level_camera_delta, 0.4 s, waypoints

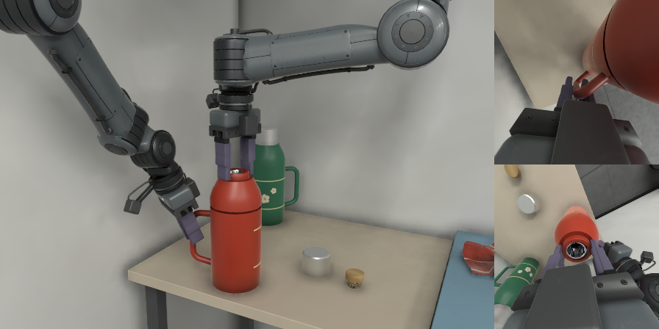R -22 232 870, 0 100 -1, -71 -1 -70, 52. L -113 376 889, 32 92 21, 49 3 -87, 18. Base. Camera 475, 0 24 97, 100 0 0

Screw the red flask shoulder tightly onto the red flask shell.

R500498501501566499512 L500500500499500500493 B500500500
